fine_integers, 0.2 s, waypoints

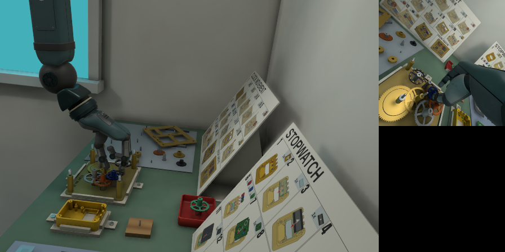R 474 -272 868, 4 -2 -100, 82 -58 4, 10, tips 15 29 124, 15 64 125, 7 43 74. Base. Camera 257 -950 1230, 49 80 -33, 87 -49 10
47421,-27229,86802,27555,14275,342,991,1535,2891,12419,1514,6446,12530,666,4317,7362,0,0,0

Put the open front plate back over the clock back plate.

48572,-26120,89393,27506,14551,489,2843,1535,1591,12419,1514,7746,12530,661,4326,7384,-1,0,0
